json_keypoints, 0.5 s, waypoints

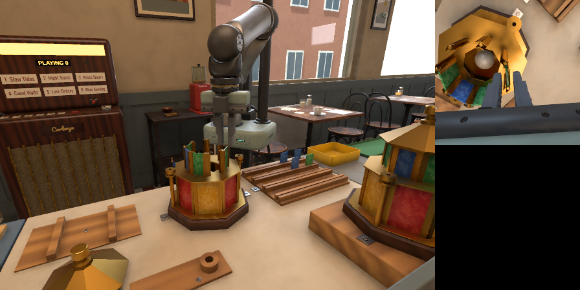R 567 247 192, 0 0 -100, -14 99 0, 16. Base. Camera 1059 485 362, -84 -45 -32, -47 89 -2
{"arm": {"points": [567.2, 246.8, 311.9, 569.6, 229.7, 191.9, 564.7, 264.9, 192.0]}, "base": [0.0, 0.0, 0.000]}

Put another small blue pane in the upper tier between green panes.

{"arm": {"points": [489.4, 280.9, 307.5, 488.2, 263.2, 187.5, 489.6, 298.8, 187.5]}}
